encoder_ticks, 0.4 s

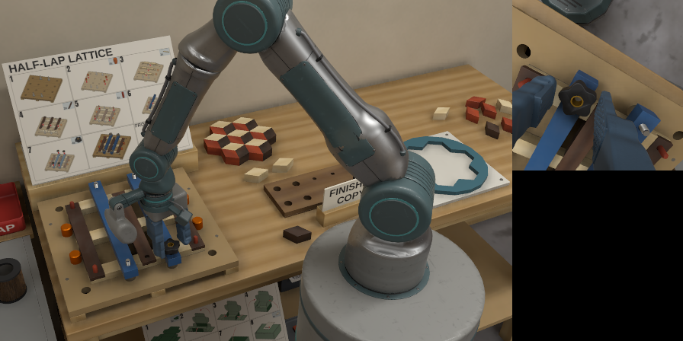R joints -50 36 119 0 24 36, 333 356 97, 1 0 -100, -24 97 0, 47. Torso joints 298. Base. Camera -655 604 1077, 72 -34 -60, -41 -91 2
1482,2456,3406,2043,2324,2461,47,298,0,0,2048

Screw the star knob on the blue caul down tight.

1477,2440,3444,2038,2301,1895,47,298,0,0,2048
